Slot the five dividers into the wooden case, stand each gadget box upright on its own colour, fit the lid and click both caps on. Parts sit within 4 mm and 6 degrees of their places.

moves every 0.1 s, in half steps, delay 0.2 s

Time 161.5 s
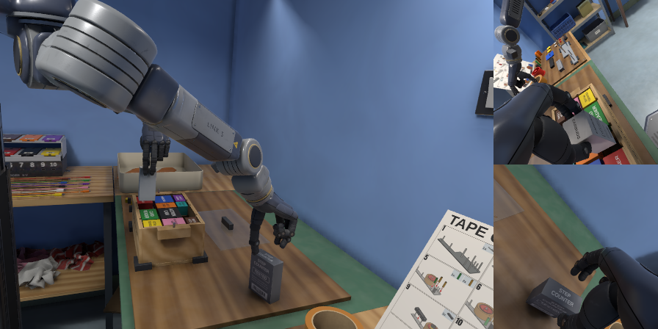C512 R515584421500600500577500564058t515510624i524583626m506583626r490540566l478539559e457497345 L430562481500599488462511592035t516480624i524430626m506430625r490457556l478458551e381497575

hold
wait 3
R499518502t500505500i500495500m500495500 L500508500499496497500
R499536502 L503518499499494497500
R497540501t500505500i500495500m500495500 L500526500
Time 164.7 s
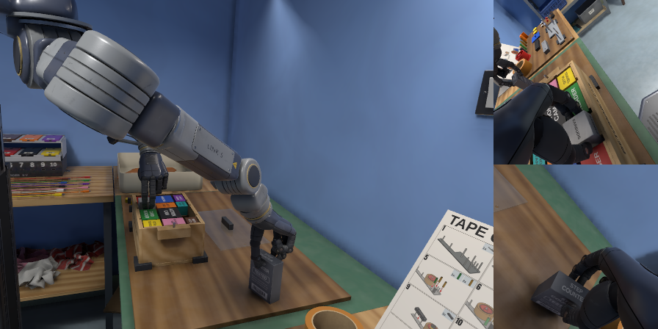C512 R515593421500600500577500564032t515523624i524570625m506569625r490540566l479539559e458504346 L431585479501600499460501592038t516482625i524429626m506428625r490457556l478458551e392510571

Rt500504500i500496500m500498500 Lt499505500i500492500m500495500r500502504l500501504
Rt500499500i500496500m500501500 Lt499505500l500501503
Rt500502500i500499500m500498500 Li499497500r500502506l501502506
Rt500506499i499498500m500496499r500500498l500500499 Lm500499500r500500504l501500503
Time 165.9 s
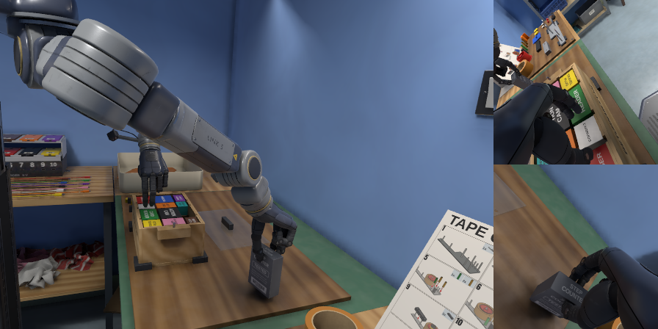C512 R515585421500600500577500564025t515525624i523566625m507565626r490540561l479540554e457497344 L431581479501600499460501592050t515487625i523421626m506422625r490459566l479460559e392507572

R471410527500504500500e493442500
R452432543502508501500e498466503
R435456558503510502500r499501499l500501499e510490511 L497500501
R427476567503510502500
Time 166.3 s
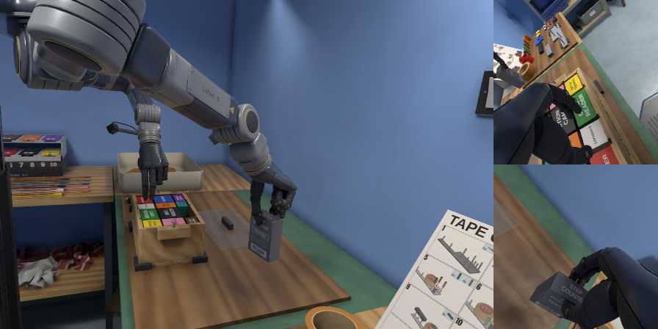C512 R511565425501600500578499562025t515525624i524566625m507565626r490541558l479541552e455484344 L431578478501600499460501592048t515485625i523421626m506422625r490460566l478461560e392506572

R426490569503512499500
R426496569503512499500r500501499
R424498568504512500500e553540548
R423500570504512500500e563538566
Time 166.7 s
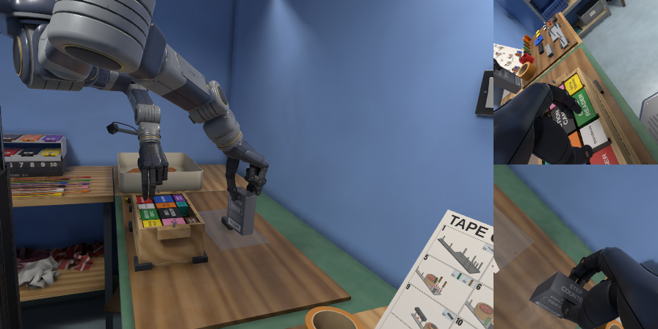C512 R495560439500600503583498555025t515525624i524566625m507565626r490542557l478542551e462491349 L431578479501600499460501592048t515485625i523421626m506422625r490460566l478461560e392506572

R423502570503512502500
R423500570503512502500
R424500568503512499500
R425502566503512499500e553538630
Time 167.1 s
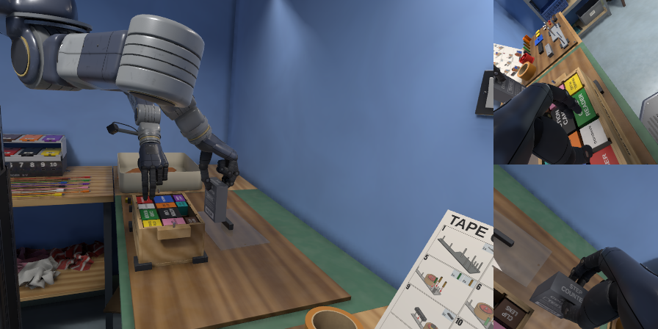C512 R477560457500600506589497546025t515525624i524566625m507565626r490542556l478542551e475500366 L431578479501600499460501592048t515485625i523421626m506422625r490460566l478461560e392506572

R428502561502510501500e536534630
R444506547500508500500e520530607
R461510532501506498500e510520575
R479506515
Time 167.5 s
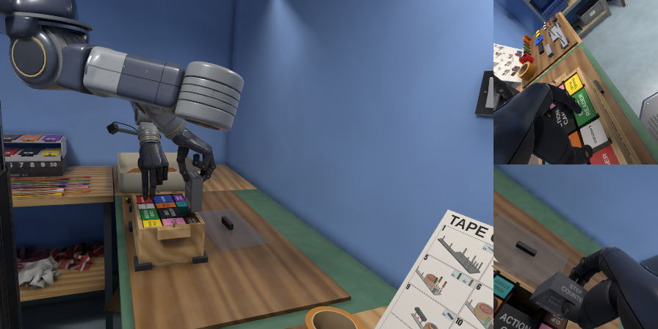C512 R463561469501600508592496540025t515525624i524566625m507565626r490542556l478542551e484508393 L431578479501600499460501592048t515485625i523421626m506422625r490460566l478461560e392505572

hold
hold
hold
hold
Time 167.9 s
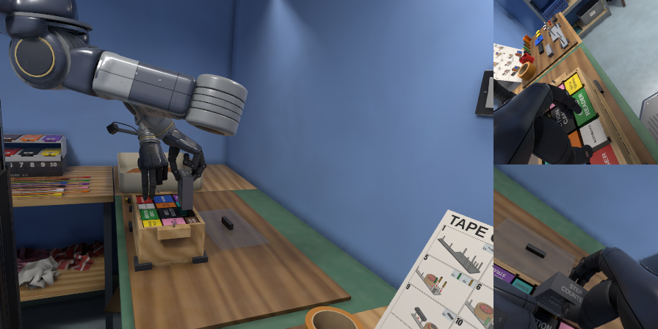C512 R459562472502600508592495538025t515525624i524566625m507565626r490542556l478542551e484510398 L431578479501600499460501592048t515485625i523421626m506422625r490460566l478461560e392506572

hold
R501506498500498500500
R502516497501496498500
R501526498
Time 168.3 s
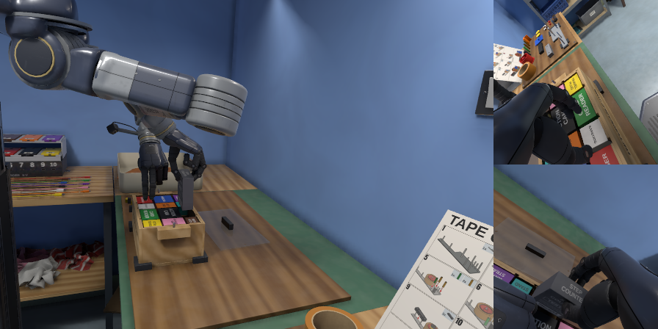C512 R460563472502600508592495539025t515525624i524566625m507565626r490542556l478542551e484510397 L431578479501600499460501592048t515485625i523421626m506422625r490460566l478461560e392506572

R500534500
R502534501
R501530503
R501522503e499504502
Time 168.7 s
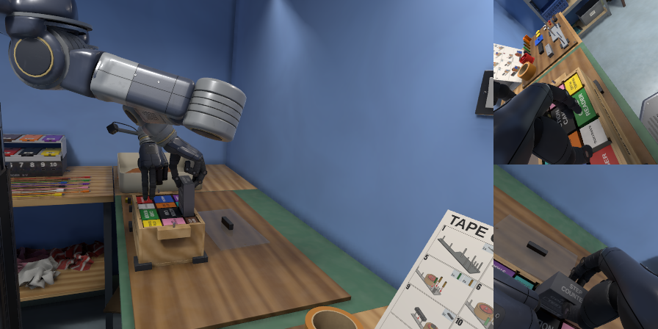C512 R461570473502600508592495540025t515525624i524566625m507565626r490542556l478542551e483513396 L431578479501600499460501592048t515485625i523421626m506422625r490460566l478461560e392506572

R498516499
R499510494
R500504493
R500502496
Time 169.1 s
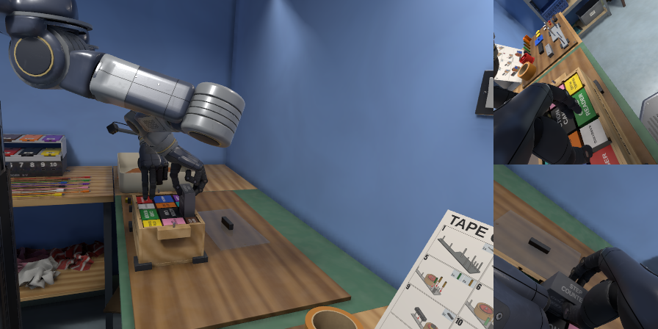C512 R461574473502600508592495540025t515525624i524566625m507565626r490542556l478542551e483514396 L431578479501600499460501592048t515485625i523421626m506422625r490460566l478461560e392505572

R498504499
R499508502497500501500
R497512505494500501500
R497524508492500502500
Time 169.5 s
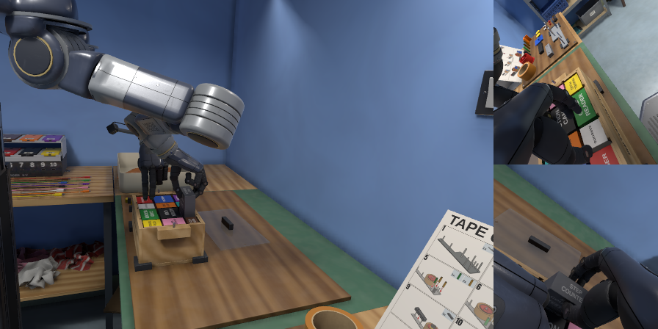C512 R461575472502600508592495540025t515525624i524566625m507565626r490542556l478542551e483515396 L431578479501600499460501592048t515485625i523421626m506422625r490460566l478461560e392505572

R497534508490500501500
R498534506493500500500e499510521
R498530503494500501500e499506516
R499516502
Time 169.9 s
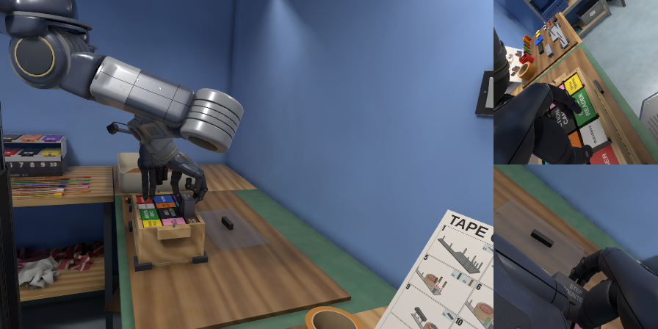C512 R461582474501600501592499540025t515525624i524566625m507565626r490542556l478542551e482517401 L431578479501600499460501592048t515485625i523421626m506422625r490460566l478461560e392506572

R498504499
hold
hold
Rt501506499i500497499m500497499 L489496517500510500500t500492500i500509500m500509500
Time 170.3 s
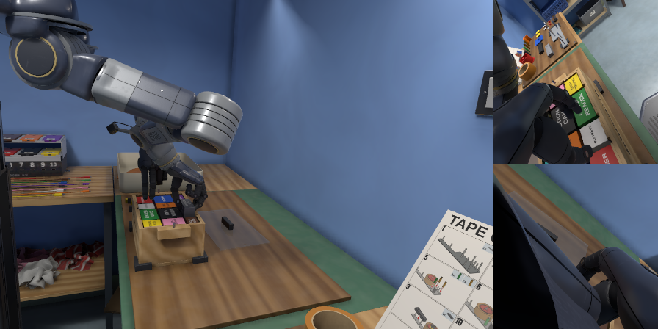C512 R461584474500600500592500540025t515525624i524565625m507565626r490542556l478542551e482518402 L431578479501600499460501592048t515485625i523421626m506422625r490460566l478461560e392506572

R499498497t500499500i500499500m500499500 L481492538501520503500t500488500i500513500m500512500
Rt500499500i500502500m500502500 L477496552500528504500t500489500i500509500m500511500e461458513
R498498499t500498500i500503500m500503500 L473500558498534506500t501495499i500503499m500502499r500500499l501500499e435508513
R497492501t500497500i500504500m500505500 L468500562498538506500t500498500i500503500m500502500r500499500l501500500e429524512
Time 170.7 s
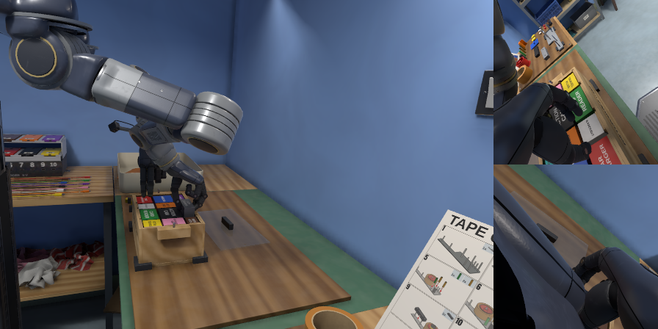C512 R461584474500600500592500540028t516523625i524566626m507565626r490542556l478542551e482518402 L427577486499600499473500596027t515474625i523432626m506433626r490460566l478461560e387497574

R501478503t500495500i500506500m500507500r500499502l500499501 L461504577500546507500t500498499i500504499m500502499
R510470514t500498500r500497503l500500503 L456506588501554510500t500494499i500506499m500505499r500500498l500499498
R531484541500498500500r500499506l500499504 L454506592501556510500t500499500i500501500m500501500r500501500l500499500e476496501
R549500564r500500504 L455508594504556509500t500496500i500501500m500501500r500500499l500500499e489482502
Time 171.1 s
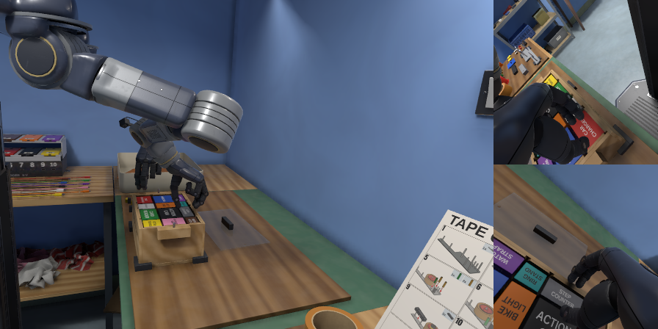C512 R461581475500600500592500540037t515519625i524572626m507572626r490541557l478541552e483516402 L420578501494600500501500600021t515472624i523436625m506435625r490459566l479461560e373501576

R558506577500498500500r500500503l501497504 L453508596504558509500t500502501i500498501m500498501r500500501l500500501e502478501
R560508578502496501500r500500502l501498503e499490542 L453508596506558509500i500498500e506478502
R556508576r500500502l501499503e496496544 L452508595507556507500l500500501e507478500
R556512573501498498500r500500502e493500548 L453514593509556508500e510478499
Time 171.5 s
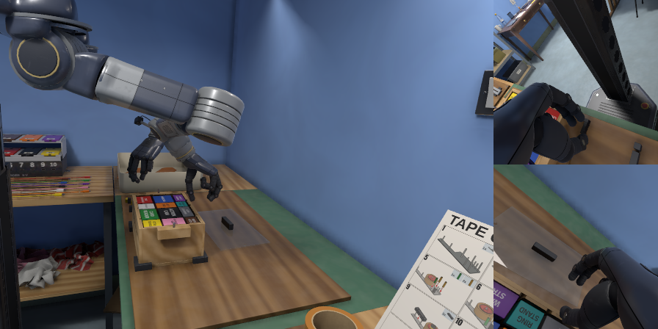C512 R473581490500600499591500542039t516520625i524573626m507574626r490540563l478539557e483515411 L410579522489599504543501590018t515470624i523436626m507435625r490460565l479461559e371497576

R550528567501496498500r500500502e488508552 L457532584509550508500e514492500
R544542558l500500501 L466550569508542505500e518508502
R532560539r500500501e489512521 L478568545505530503500e522530499
R519570522e481536526 L488578523503516502500e523546498
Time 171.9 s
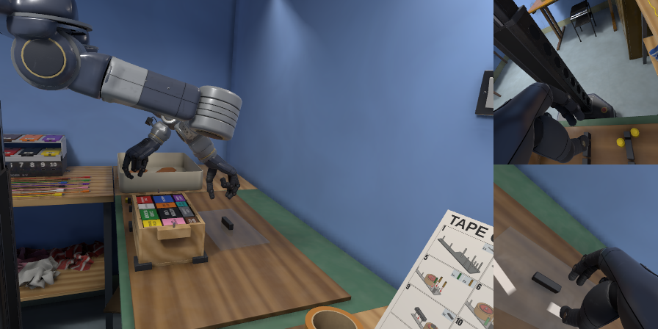C512 R484586506500600499590501544039t516520625i524573626m507574626r490540565l479539559e481516422 L400585542487598513573500568021t515471625i523435625m507435625r490460566l479461560e372495576

R508564510e480540516 L495568508
R500546500 L498550499503502499500e510544495
R499522494 L498526496e498532496
hold
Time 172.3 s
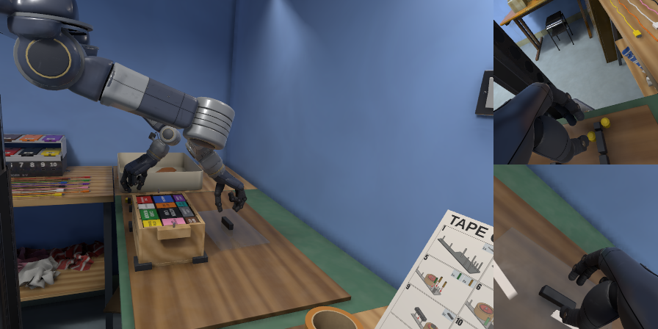C512 R489600511500600500590500544039t516520625i524573626m507574626r490540566l479539560e477522426 L398600547487598516580501560021t515471625i523435625m507435625r490460566l479461560e375504575

hold
hold
hold
hold
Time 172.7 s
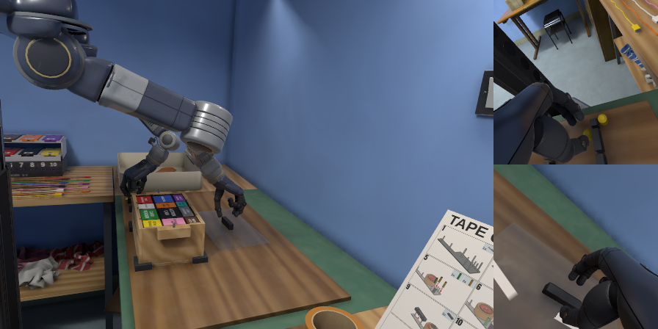C512 R488602511500600500590500544039t516520625i524573626m507574626r490540566l479539560e477523426 L398602547488598517580500559021t515471625i523435625m506435625r490460566l479461560e374506575

L500498496
R499498497
L500498496
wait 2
R499502497t499501500i499499500m500498500
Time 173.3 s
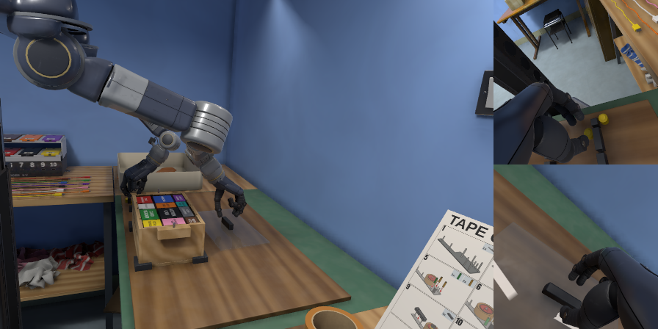C512 R488602511500600500590500544039t516520625i524573626m507574626r490540566l479539560e477523426 L398602547488598517580500559021t515471625i523435625m506435625r490460566l479461560e375506575

R498516496500498500500t500502500
R498532496t500507499i499496499m499497499r500500499l500501499
R498536496t500501500i500499500m500499500r500500501l501500500
R499532497t500504499i500498500m500497499r500500499
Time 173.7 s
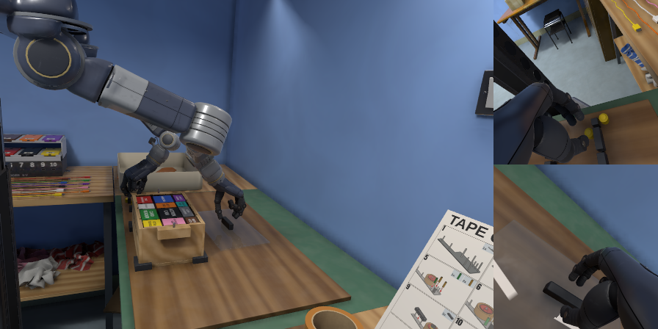C512 R488606511500600500589500545034t515522624i523572625m507572625r490540566l478539559e476525426 L398602547488598517580500559021t515471625i523435625m506435625r490460566l479461560e375506575

R499518497t500501500i500498500m500497500r500500501l500500501
Rt500502500i500499500m500499500r500500499l500501500
Rt500506499i500497499m500498499r500500498l500501498
Rt500511498i500495499m500495499r500500497
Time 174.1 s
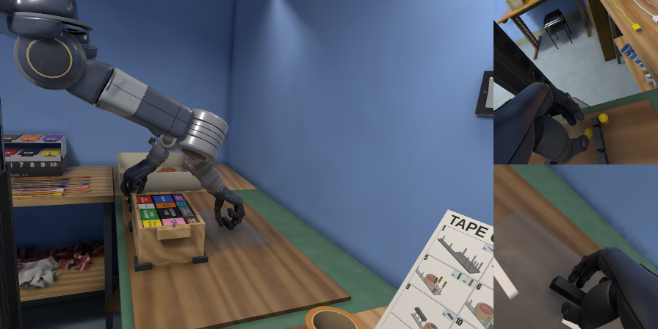C512 R488610511500600500589500545028t516526624i523569625m506569625r490540565l479539560e475527426 L398602547488598517580500559021t515471625i523435625m506435625r490460566l479461560e375506575

Rt499501501i500497501m500497501r500500501l500499501
Rt500500501i500498501m500497501
Rt500495501i500497500m500496500
Ri500494500m500495500
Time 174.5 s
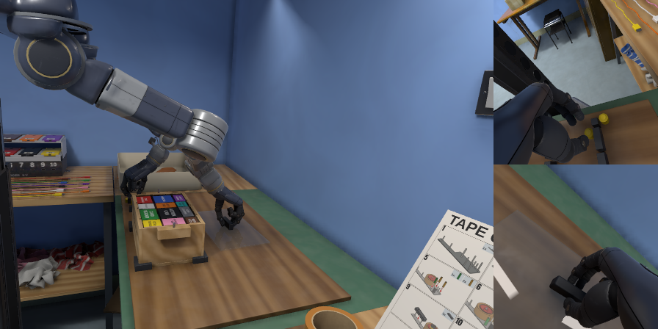C512 R488610511500600500589500545021t515530624i523566626m506565625r490540565l479539560e475527426 L398602547488598517580500559021t515471625i523435625m506435625r490460566l479461560e375506575

Rt500497500m500495500
Ri500495500m500495500
Rt500501500i500499500m500499500
Rt501509498i500496498m500497498r500500499l500501499
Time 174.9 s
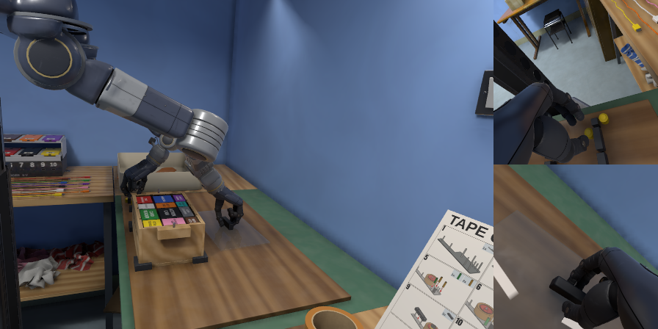C512 R489610511500600500589500545019t515527624i523560626m507560626r490540566l478539560e475527426 L398602547488598517580500559021t515471625i523435625m506435625r490460566l479461560e375506575

Rt501518495i499493497m499493496r500500497l501500497
Rt502525491i498488495m499489494l501500497
R499494497t502524491m499489495r500500497l501501497
R499470497t503524491i498487495m499488494r500500497l501500497e510482499
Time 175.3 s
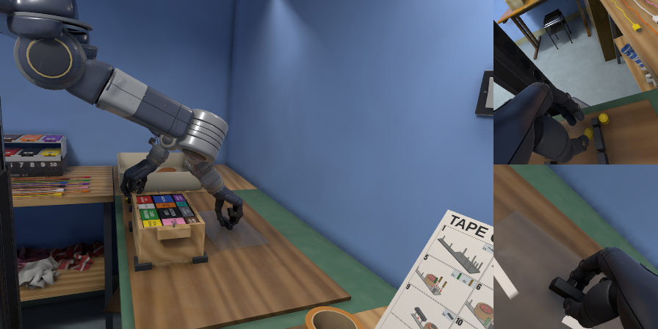C512 R488610511500600500589500545011t515532623i523558625m506558624r490540563l479539557e475527426 L398602547488598517580500559021t515471625i523435625m506435625r490460566l479461560e375506575

R498440499r500500497l500500498e518468495
R499412497r500500497l500500498e521458490
R498396496m500488495r500501497l500500498e522452488
R488394490e521450485
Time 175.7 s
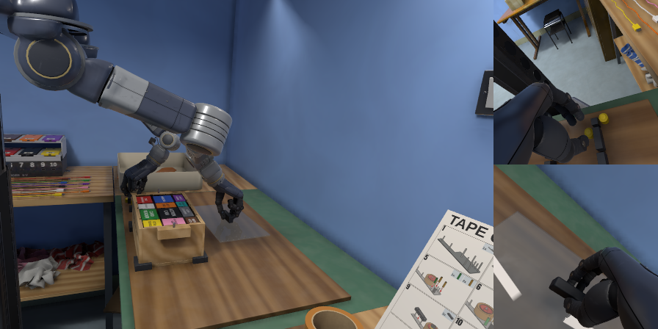C512 R488596511500600500589500545010t515532623i524558625m505558624r490540559l479540554e478521425 L398602547488598517580500559021t515471625i523435625m506435625r490460566l479461560e375506575

R472402477r500501498l500501498e518456483
R451422457500502500500e514468474
R430448442500504500500e510482473
R419472434500504500500r499501499l500501499e505496477
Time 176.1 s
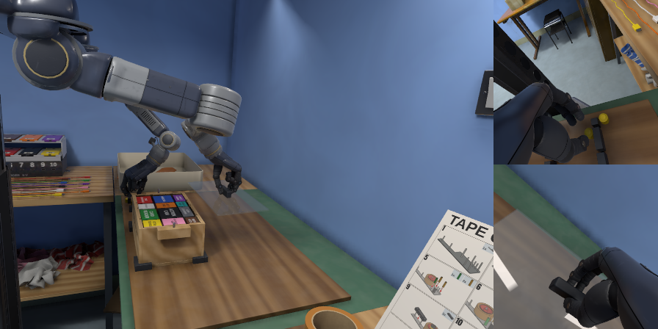C512 R480577504500600500590500544010t515532623i524558625m506558625r490541557l478540552e482512419 L398602547488598517580500559021t515471625i523435625m506435625r490460566l479461560e375506575

R416488430499504502500e502504482
R415498429499504502500e499512487
R415502432500504500500r500502499e496518495
R415502432500504500500e493522503
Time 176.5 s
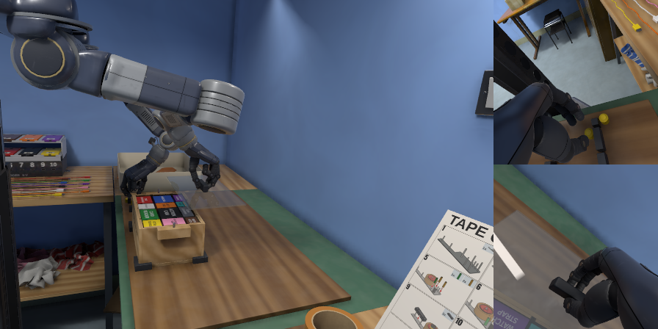C512 R462574489500600500591500541010t516532623i524558625m506558625r490542556l478541551e483512415 L398602547488598517580500559021t515471625i523435625m506435625r490460566l479461560e375506575

R419504434499504502500e492524509
R436506448499504502500
R454510464
R475508480
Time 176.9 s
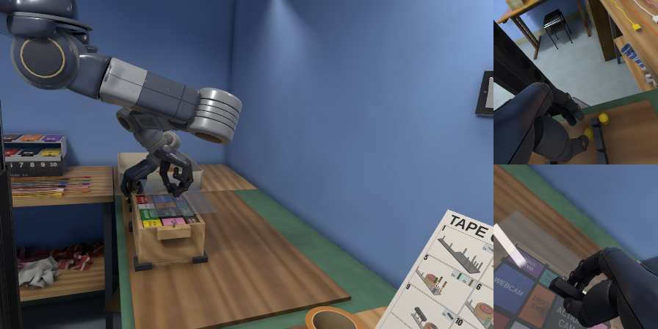C512 R448575478500600501592500539010t516532623i524558625m506558625r490543556l478541551e481517416 L398602547488598517580500559021t515471625i523435625m506435625r490460566l479461560e375506575

hold
hold
R498498499
R498500499
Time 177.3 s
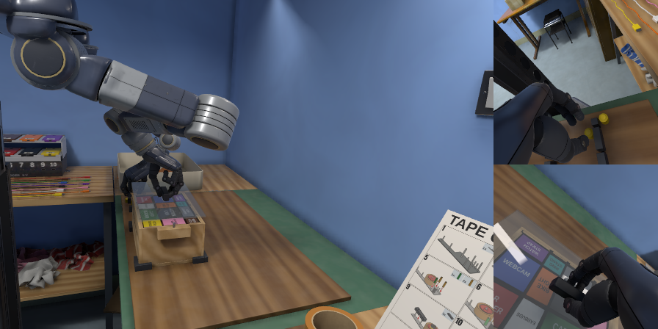C512 R445576476500600500592500538010t516532623i524558625m506558625r490543556l478541551e481519417 L398602547488598517580500559021t515471625i523435625m506435625r490460566l479461560e375506575

R501508498498500499500
R501516498497498498500
R500520500
R500520500
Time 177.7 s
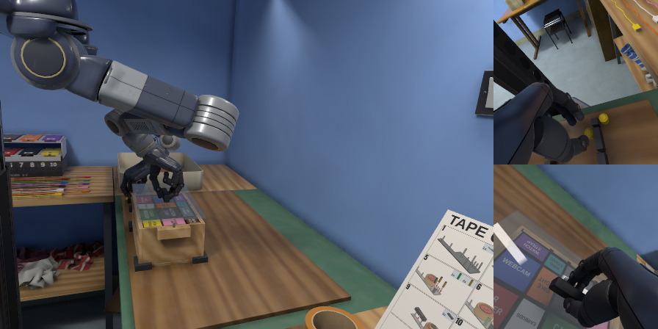C512 R445579476501600498592500539010t516532623i524558625m506558625r490543556l478541551e480520417 L398602547488598517580500559021t515471625i523435625m506435625r490460566l479461560e375506575

R499518497e499500502
R499516497
R499508497
hold
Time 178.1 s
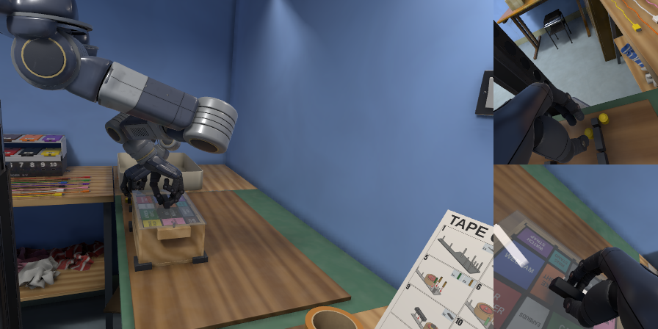C512 R445583476501600499592500539010t516532623i524558625m506558625r490543556l478541551e480521417 L398602547488598517580500559021t515471625i523435625m506435625r490460566l479461560e375506575

R498500496
hold
Rt501519494i498491497m500491496 L499502497
Rt500506498i499497499m500497499 L497516498
Rt500499500i500501500m500501500 L496530500e499532494
R499498497t500498500i500502500m499502500 L497534501e491542492
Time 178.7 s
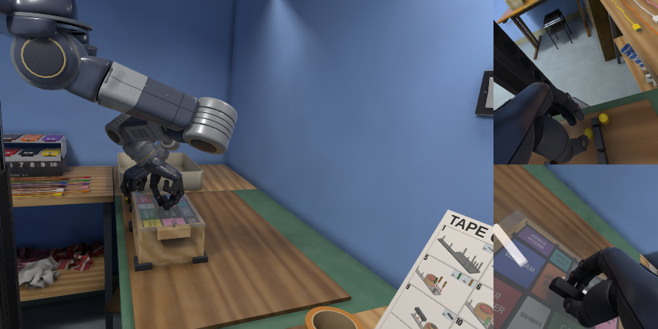C512 R445583476501600499592500539011t515532624i524558625m507558625r490543556l478541551e480521417 L398603547488598517580500559021t515471625i523435625m506435625r490460566l479461560e375507575

R499494497t500497500i500503500m500503500 L498532499e494538491
R499476497t500497500i500504500m500504500 L499518497
R502458494
R512450477t500499500i500503500m500504500r500498504l500500503
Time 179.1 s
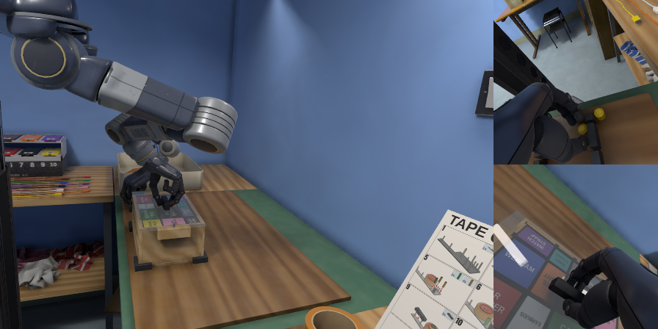C512 R445582476501600498592500539017t515529624i524561625m506561625r490543556l478541551e480520417 L398610547488598517580500559021t515471625i523435625m507435625r490460566l479461560e373514573

R528454456i500503500m500503500r500499503l500499503e518464445
R543470432r500498506l501498506e518456407
R552488414m500501500r500499504e510452372
R556496408m500501500r500500504l500500503e495446355
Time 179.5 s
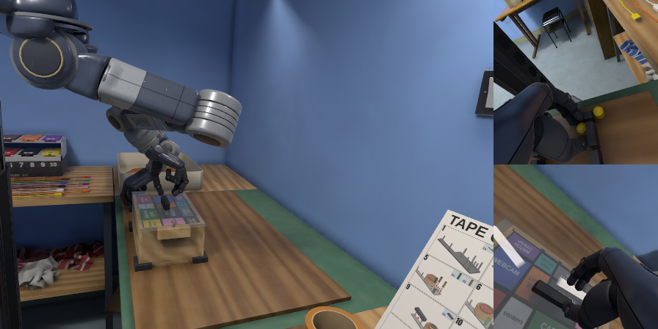C512 R450572469501600499592500539023t515527624i524565625m506565625r490542559l478541554e484513405 L398610547488598517581500559021t515471625i523435625m507435625r490460566l479461560e373514573

R554498407r500500502l500500502e476440350
R552500407502500501500r500500502e453434350
R548500405r500500502e433424356
R541500401r500500502l501500501e415420368
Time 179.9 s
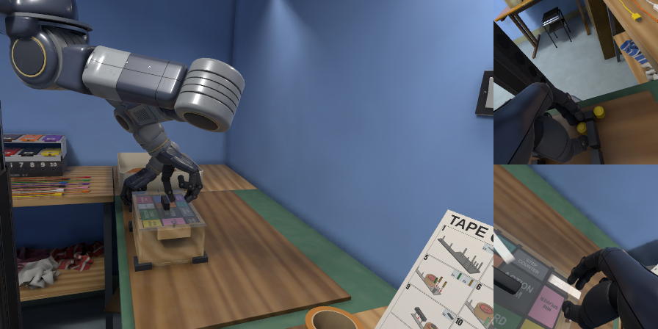C512 R464572447500600499592500539024t515527624i524566625m506566625r490541564l478539559e478500372 L398610547488598517580500559021t515471625i523435625m507435625r490460566l479461560e373514573

R534500398r500499501e398422384
R519504399r500499501e389430402
R505510402e389444425
R499518426e414474448 L497500501
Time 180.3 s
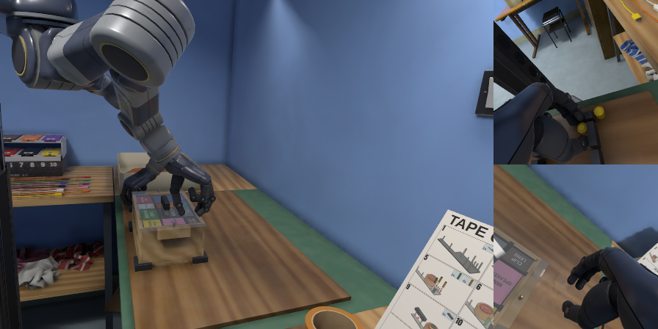C512 R471572427500600499592500539024t515527624i524566625m506566625r490541566l479539559e457483346 L398610547488598517580500559021t515471625i523435625m507435625r490460566l479461560e374514573

R497524456e451500469
R498518480e481510488
Re496504495
hold
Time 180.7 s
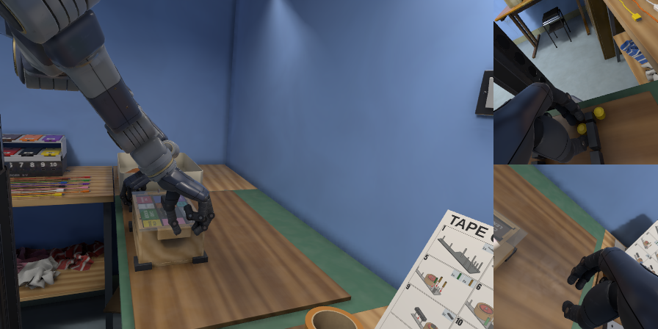C512 R471576413500600499592500539024t515527624i524566625m506566625r490540566l479539560e444481338 L398610547488598517580500559021t515471625i523435625m507435625r490460566l479461560e373514573

hold
hold
hold
hold
R497500501 L497500501
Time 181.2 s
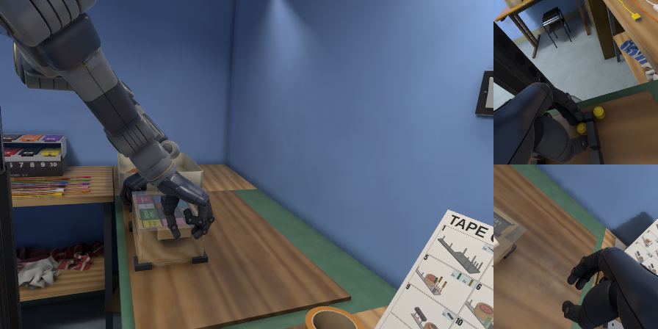C512 R471576413500600499592500539024t515527624i524566625m506566625r490540566l479539560e443481338 L398610547488598517580500559021t515471625i523435625m507435625r490460566l479461560e373514573

hold
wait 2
Lt500494500i500504500m500505500
hold
Lt500494500i500505500m500506500
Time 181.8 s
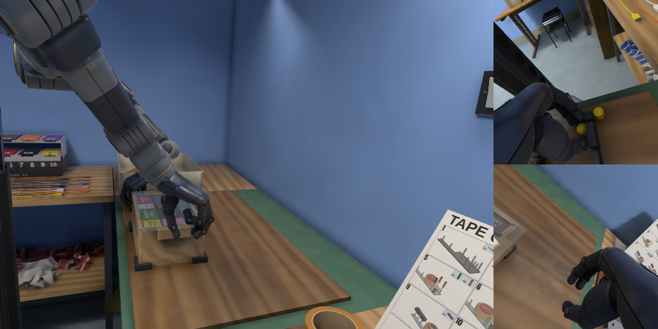C512 R471576413500600499592500539024t515527624i524566625m506566625r490540566l479539560e444481338 L398610547488598517580500559019t515470625i523436625m506435626r490460566l479461560e373514573

Lt500495500i500505500m500506500
Lt500500499i501500500m500506500
Lt500500499i500499499m500506499
Lm500506499
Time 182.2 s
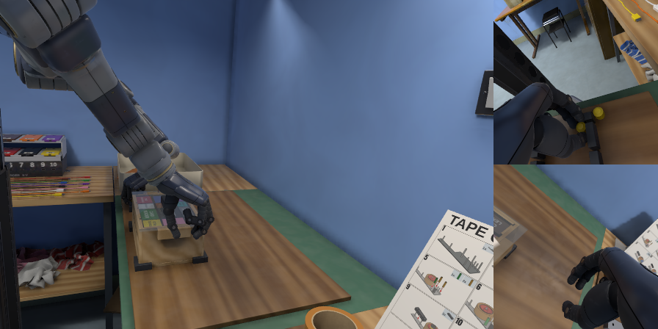C512 R471576413500600499592500539024t515527624i524566625m506566625r490540566l479539560e444481338 L398610547488598517580500559010t515466625i524439626m507442626r490460566l479461560e373514573

Lt500496499i499503499m500501499
Lt501491498i499505500m499501499r500500498l500500498
Lt501493499i500504500m499500500r500500497
Lm500501500r500500497l501500497
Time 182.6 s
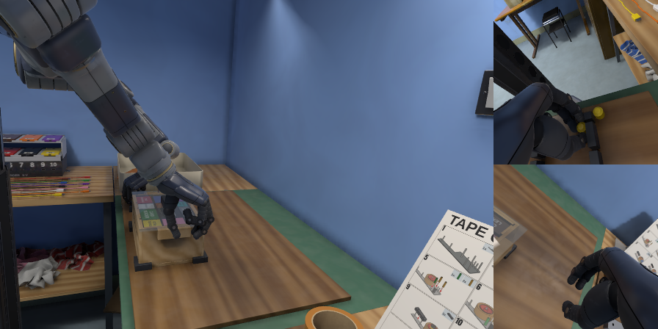C512 R471577413500600499592500539024t515527624i524566625m506566625r490540566l479539560e444481338 L398611547488598517580500559008t515466624i524439625m507446625r490460566l479461560e373514573

Lr500500497
Lm500501499l501499498
Li499504499r500499498l500499498
hold
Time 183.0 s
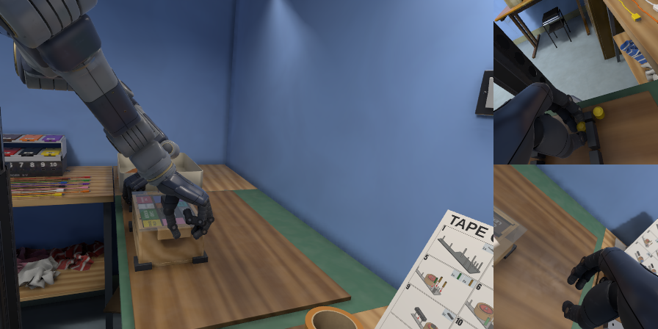C512 R471577413500600499592500539024t515527624i524566625m506566625r490540566l479539560e444481338 L398610547488598517580500559007t515464624i524439626m506446625r490460562l479461556e373514573

L498486499t501494498i499505498r500499498l500499498
L498460499
L497432501t501492498i499506498m500502500r499499498
L497410501t502492498l500500499e485444509
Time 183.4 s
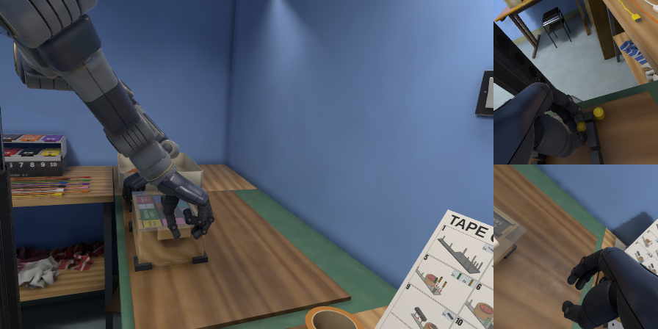C512 R471577413500600499592500539024t515527624i524566625m506566625r490540566l479539560e444481338 L398608547488598517580500559006t515464624i524439626m506446624r490459560l479459554e372512574

L503400492i498507498m500502499r500499498l500500498e487438509
L511400483499494502500t502491497i498508498m500502499r500499498e494442506
L528414468499486502500t502490497i498509498m500502499
L546436446500480500500t503489496i498509497m500502499r500499499
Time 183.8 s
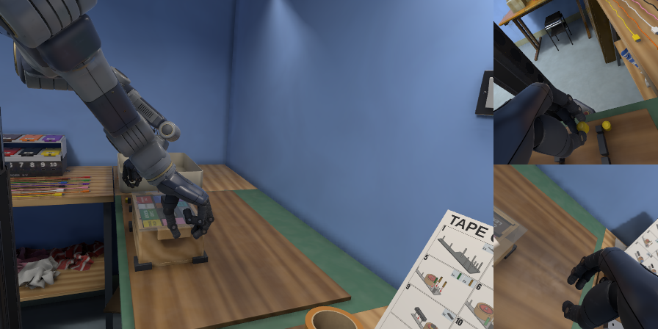C512 R471577413500600499592500539024t515527624i524566625m506566625r490540566l479539560e444481338 L399585545487598516579500561005t514464624i524439626m506448624r490458557l478459552e369499576

L560460431500474500500l500499499e549508498
L567480424500470500500e563516495
L569492421500468500500e567522491
L567498420498468499500e565526487
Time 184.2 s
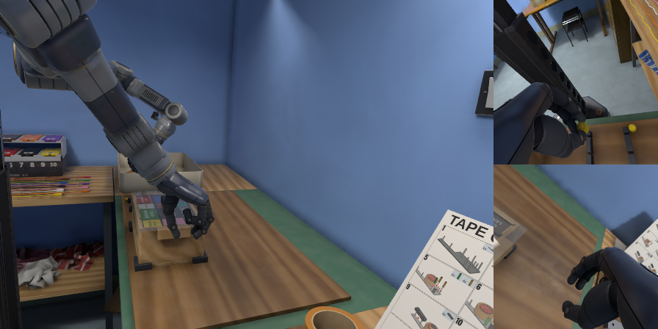C512 R471576413500600499592500539024t515527624i524566625m506566625r490540566l479539560e444481338 L410576534485598515569500573005t514463624i524439626m506448624r490457556l478458551e378499575

L566500421498468499500e559526485
L564502425498470499500e558524483
L552506436498476499500
L538510455501482498500
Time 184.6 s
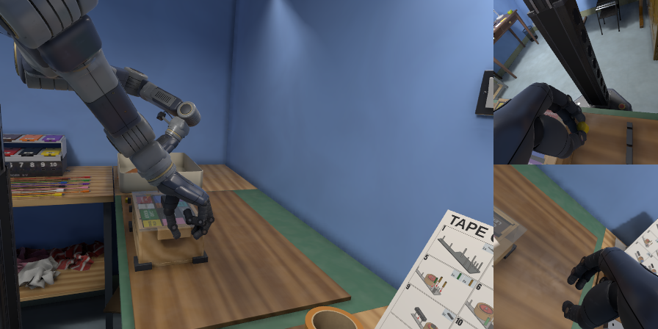C512 R471577413500600499592500539024t515527624i524566625m506566625r490540566l479539560e444481338 L427575514481598510547500588005t515463624i524439626m506448624r490457556l478458551e392504572

L522508473501488498500
hold
L498500499
hold
